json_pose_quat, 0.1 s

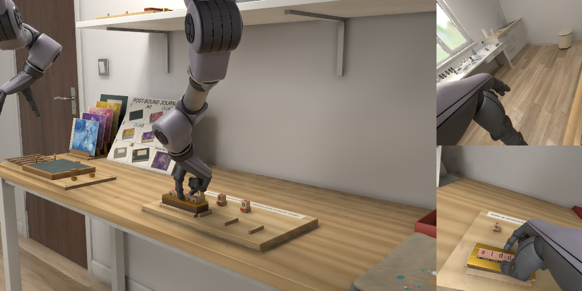R 223 -279 64, 25 19 -95, 31 -94 -11, 9, tips 15 30 123, 22 64 125, 5 44 70, -11 40 62, -27 38 56. L 578 175 256, 16 -2 -99, -1 -100 2, 96, tips 15 12 123, 26 -105 124, 5 -106 125, -16 -106 122, -40 -102 103. Camera -960 -29 406, 95 -27 -17, -27 -96 0
{"right": {"position": [0.223, -0.279, 0.064], "rotation": [0.078, -0.975, -0.149, -0.143], "gripper": 0.009, "thumb": [0.015, 0.030, 0.123], "index": [0.022, 0.064, 0.125], "middle": [0.005, 0.044, 0.070], "ring": [-0.011, 0.040, 0.062], "little": [-0.027, 0.038, 0.056]}, "left": {"position": [0.578, 0.175, 0.256], "rotation": [0.011, 0.997, -0.002, 0.080], "gripper": 0.096, "thumb": [0.015, 0.012, 0.123], "index": [0.026, -0.105, 0.124], "middle": [0.005, -0.106, 0.125], "ring": [-0.016, -0.106, 0.122], "little": [-0.040, -0.102, 0.103]}}

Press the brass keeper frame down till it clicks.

{"right": {"position": [0.221, -0.275, 0.056], "rotation": [0.077, -0.976, -0.149, -0.138], "gripper": 0.008, "thumb": [0.015, 0.024, 0.123], "index": [0.022, 0.069, 0.125], "middle": [0.005, 0.044, 0.072], "ring": [-0.011, 0.040, 0.064], "little": [-0.027, 0.038, 0.058]}, "left": {"position": [0.578, 0.177, 0.257], "rotation": [0.010, 0.997, -0.002, 0.080]}}
